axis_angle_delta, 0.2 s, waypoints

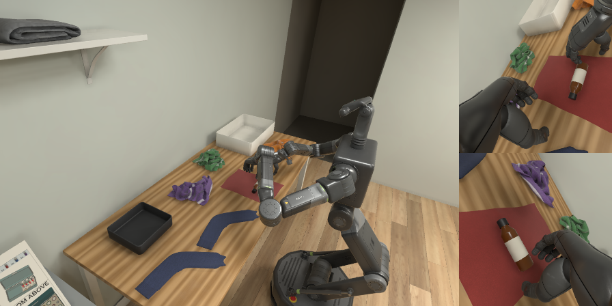R 434 -92 101, 6 -12 -99, 89 46 0, 49, tips 15 15 124, 21 80 125, 4 80 125, -12 81 121, -28 82 110. L 450 125 217, 0 0 -100, -77 63 0, 54, tips 16 -17 124, 21 -88 126, 4 -83 125, -12 -86 121, -27 -88 109. Base. Camera 20 1279 1052, 39 -77 -50, -88 -48 5

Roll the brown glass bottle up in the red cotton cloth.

right position: -1.2 -1.1 0.1; rotation: 0.22 0.13 0.97 8.5; gripper: 4.9; thumb: 0.0 0.0 0.0; index: 0.0 -0.1 0.0; middle: 0.0 -0.1 0.0; ring: 0.0 -0.1 0.0; little: 0.0 0.0 0.0
left position: -1.8 -1.0 -2.9; rotation: -0.01 0.00 -1.00 7.2; gripper: 6.2; thumb: 0.0 0.8 0.1; index: 0.0 0.0 -0.1; middle: 0.0 0.0 0.1; ring: 0.0 0.1 0.0; little: 0.0 0.2 0.0
base: 0.0 0.0 0.0
